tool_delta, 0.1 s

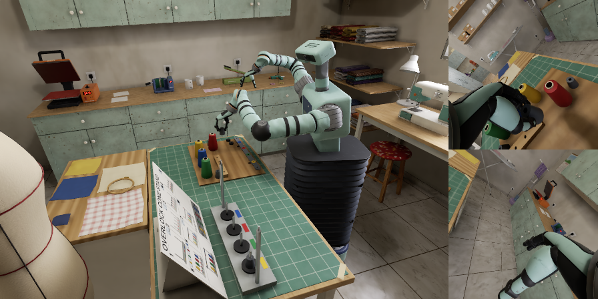R 140 466 1712, 0 100 0, -89 0 45, 81, tips 13 -10 103, 18 89 104, 3 90 105. L -36 583 1290, -1 100 0, 98 1 18, 18, tips 13 -23 104, 21 -55 106, 5 -53 105. Base. Camera 1607, -2 48 88, 100 4 0

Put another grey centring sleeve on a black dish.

R500500500500500500500 L447499492499499498485t502490498i499507498m500504499 B500500500
